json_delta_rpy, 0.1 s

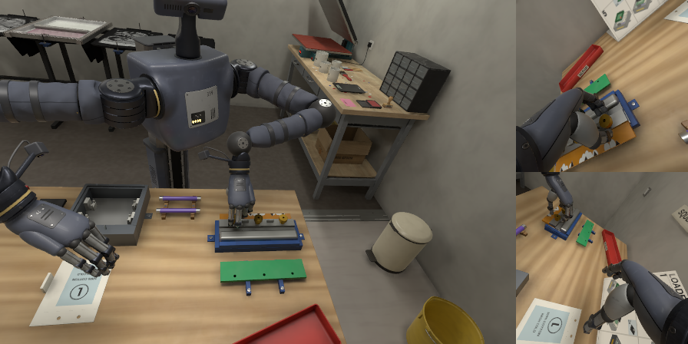R 329 -461 196, 0 0 -100, 80 60 0, 96, tips 15 -12 123, 21 106 124, 4 106 125, -13 107 122, -28 104 102. L 380 -95 69, 0 1 -100, -78 63 0, 34, tips 15 -22 124, 24 -72 126, 6 -71 125, -10 -41 63, -22 -39 56. Base. Camera 733 -495 670, -46 64 -61, 74 66 13

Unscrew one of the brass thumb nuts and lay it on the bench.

{"left": {"position": {"x": -0.7, "y": 0.4, "z": 0.0}, "rotation": {"roll": -0.1, "pitch": 0.1, "yaw": -9.6}, "ring": {"ring_x": 0.0, "ring_y": 0.2, "ring_z": 1.0}, "little": {"little_x": 0.4, "little_y": 0.0, "little_z": 1.1}}}
